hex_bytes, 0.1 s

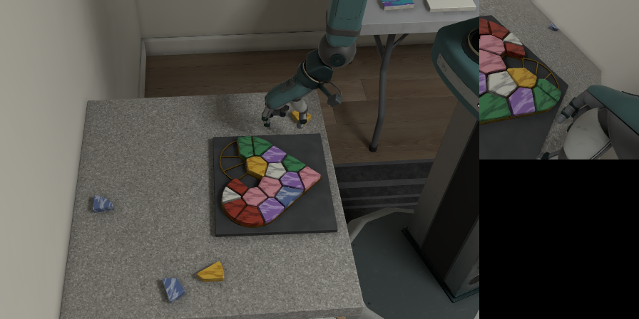R 106 1006 940, 10 99 3, -99 10 3, 34, tips 16 13 124, 15 80 125, 6 44 74. Base. Camera 1063, 0 77 64, 100 0 0

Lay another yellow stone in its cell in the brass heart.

7337BC82A7978E99B2A60800800800800800800800800800800800800
